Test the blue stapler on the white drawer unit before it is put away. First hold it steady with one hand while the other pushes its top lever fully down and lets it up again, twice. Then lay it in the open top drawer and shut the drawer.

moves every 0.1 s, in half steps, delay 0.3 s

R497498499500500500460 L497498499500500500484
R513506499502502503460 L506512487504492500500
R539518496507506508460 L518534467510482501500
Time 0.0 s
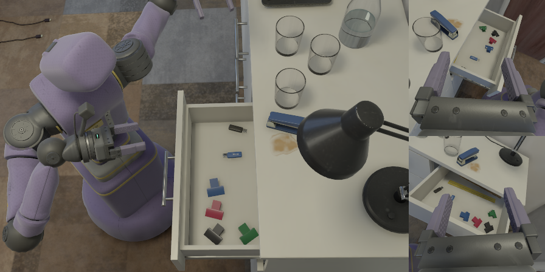C563 R450708362594521527534459416068e379734315 L494704443527536411405495469068e453735485

R560528491509510511460 L529548454514474504500
R570534490510512513460 L532554447515470505500
R575534490511514515464 L531554445516470507500
R576534489512514514500 L531554445516470507500
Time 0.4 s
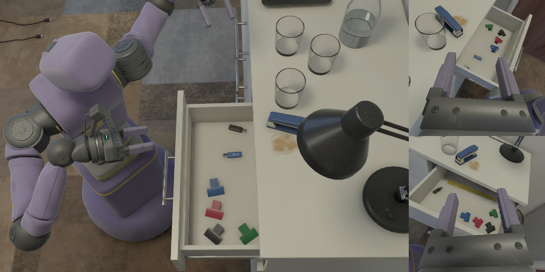C563 R457711361594524525533463413044e383734316 L498709437535541416408496460052e452736485

R577536490512514514500 L531554445516468507500e518474499
R577536490512516514500 L529554446515468510500
R576536489512516514500 L529554446513470511500
R576536489512516514500 L528554447513470511500
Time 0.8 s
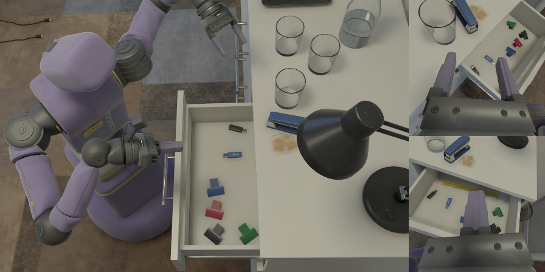C563 R474719359593533519528474408000e395736319 L506722425550553431420497440052e449734486

R576536489512516514500 L526554448513468511500
R576536489512516514500 L526554448511468512500
R575534490511516512500 L525552447510468513500
R573534491513518511500 L526548448510468513500
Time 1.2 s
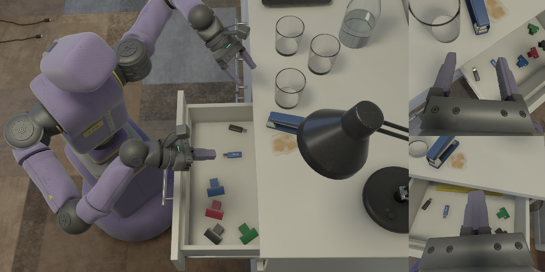C563 R492728356590542512519486403000e407737326 L513734413559564451437498423052e458725484

R564530491512516509500 L526538453510470513500
R552522494509512508500 L526528460508472514500
R532512496505508504500 L516514472504480511500
R511504499 L505504488502490503500
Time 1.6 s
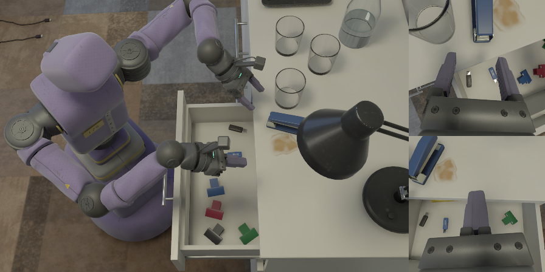C563 R510736354587549506508496400000e418736335 L519745402561573470457500410052e476723472

hold
R494498501 L496498500500500500500
hold
hold
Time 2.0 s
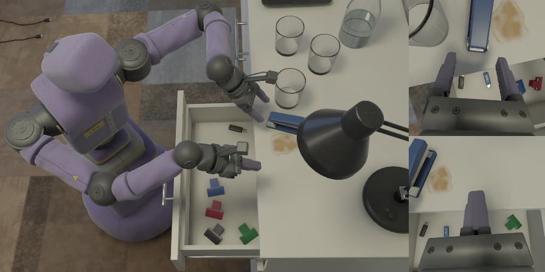C563 R516738353585552503504500400000e423733341 L523749397560578480468500405052e486725461

hold
L497496502
R492496502 L494496501
L494496501
R494498501
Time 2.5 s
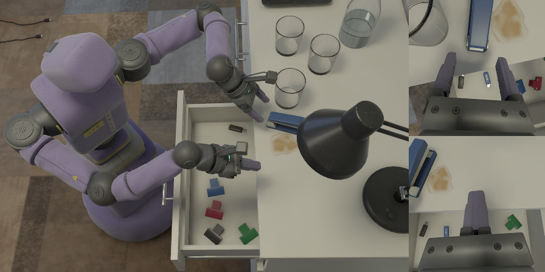C563 R516738353586552503504500400000e423734341 L523748397559578480468500405052e486725460

hold
hold
L509514495
L520532491
L525538491
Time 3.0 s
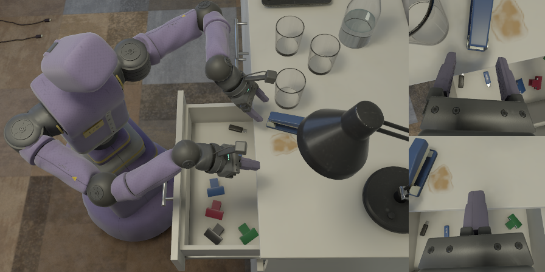C563 R515738353586552503504500400000e423734341 L522748397559578480468500405052e486725461

L525536491
L522530490
L517526493
L510514497
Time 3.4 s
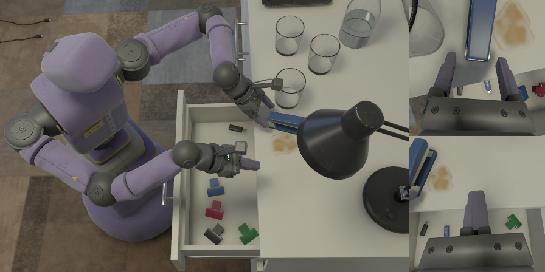C563 R515738353585552503504500400000e423734341 L527755395559578480468500405052e487726459

hold
hold
L496498500499500498460
L496498500500500500460
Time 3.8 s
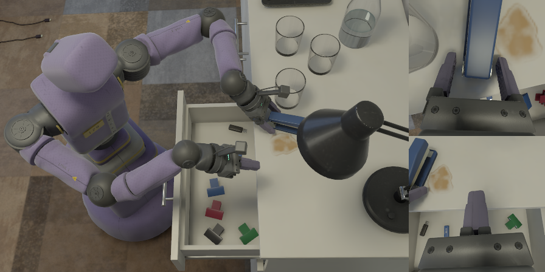C563 R515738353586552503504500400000e423734341 L531760394559578480468500405052e488727458

L498498501500500500460
L498498501500502500464
hold
hold
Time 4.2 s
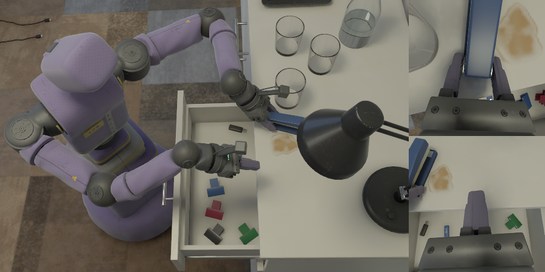C563 R515738353586552503504500400000e423734341 L531760394559578480468500405035e488727458

L497482486499514498500
L496470472499528498500
L493474467499532498500
L491484464499532498500
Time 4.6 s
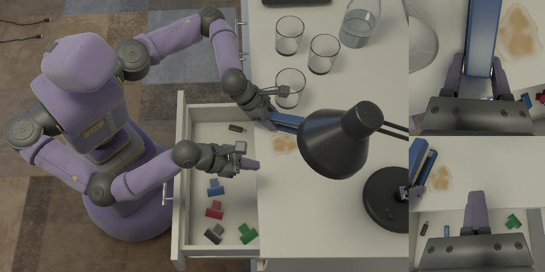C563 R515738353586552503504500400000e423734341 L531760394559578479466500406035e488727458

L489490465500534500500
L487496466500534500500
L488498470499532498500
L485500474499532498500
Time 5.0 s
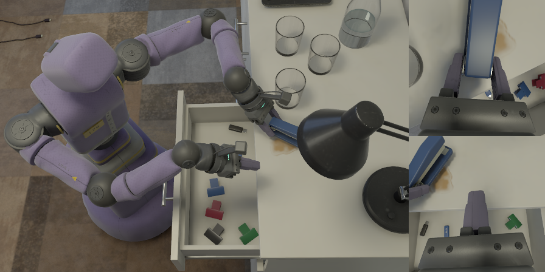C563 R515738353586552503504500400000e423734341 L530756386552578465444500417035e488727456

L484498477499534498500
L485496481499534498500
L483494487498534501500
L482494489498534501500
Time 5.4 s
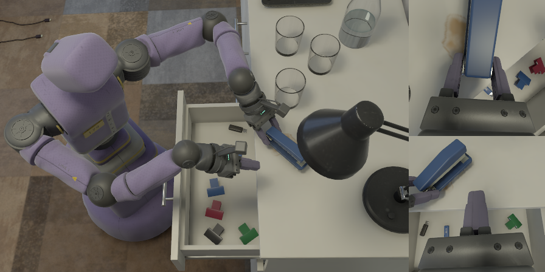C563 R515738353586552503504500400000e423734341 L527756379541578453424500435035e489728455

L482498492499532498500
L483502494499532498500
L484508500499532498500
L486514503500532500500
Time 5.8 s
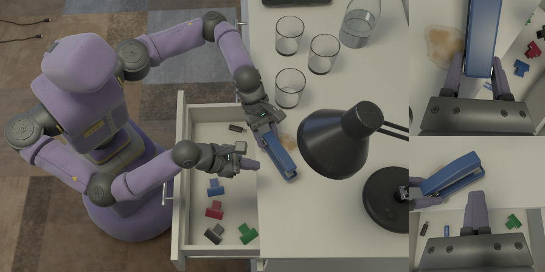C563 R515738353586552503504500400000e423734341 L524755376527578443410500457035e489728454

L489516504500528500500
L493514504500522500500
L496506505
hold
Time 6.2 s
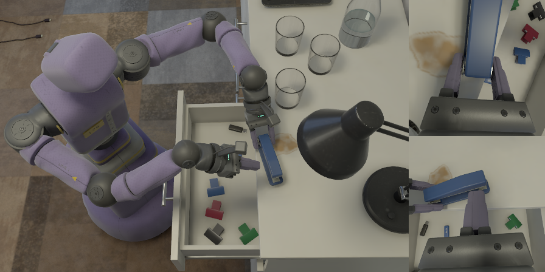C563 R515738353586552503504500400000e423734341 L522758376512578438402500480035e489728455

L496498500
hold
R498500501
R513506502501500502500
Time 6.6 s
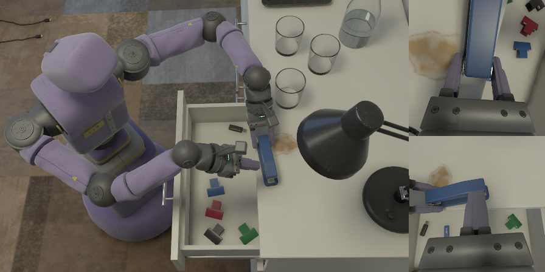C563 R515738353586552503504500400000e423734341 L521760377508578438401500487035e489729455

R527512503
R532516504499502503500
R530520504499502503500
R520524502
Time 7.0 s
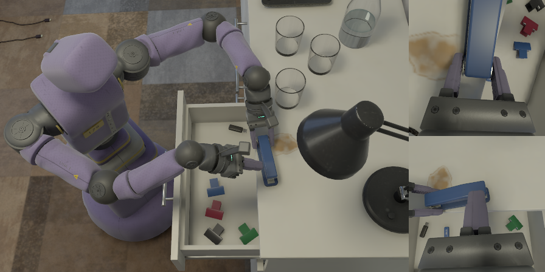C563 R518739353585553503504500400000e424733342 L521760376508578438401500487035e489729455

R510522501498500501500
R501512502
hold
hold
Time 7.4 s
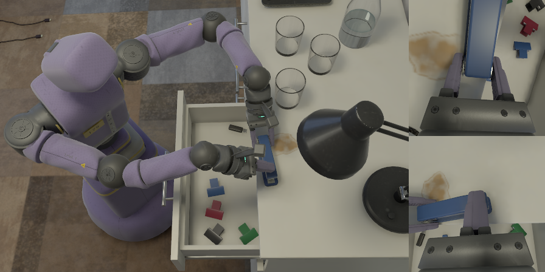C563 R525745354584554503503500400000e429730351 L521760377508578438401500487035e489729455

hold
hold
R489498501
hold
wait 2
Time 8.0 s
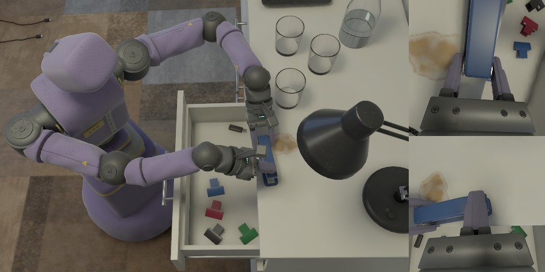C563 R526746354584554503503499400000e430730353 L521760376508578438401500487035e489729455

R492514502
R492530502
R492534502
R491532500
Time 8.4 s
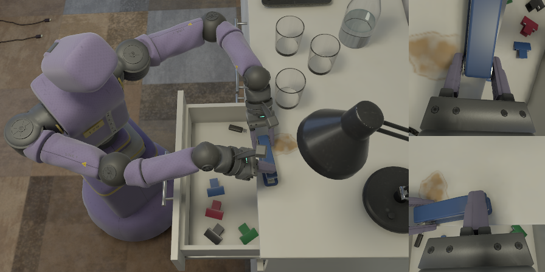C563 R525746354584554503503499400000e430730352 L521760376508578438401500487035e489729455

R491528500
R495530503
R496528505
R496528505501500506500
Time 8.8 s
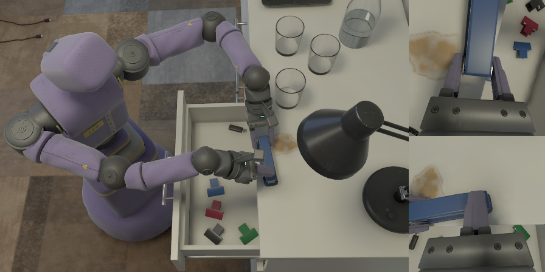C563 R525751354585553502503499400000e429734351 L521760377509578438401500487035e489729455

hold
hold
R496510505
R496492505
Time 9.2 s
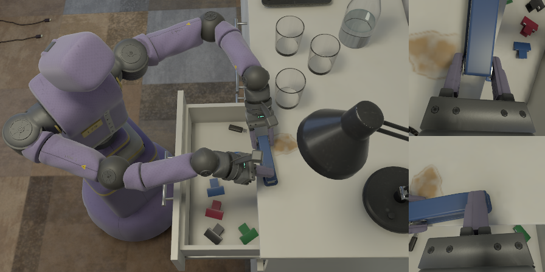C563 R525752354586551502503499400000e429735351 L521760377509578438401500486035e489729455

R496474505
R492464502
R492470502
R492484502
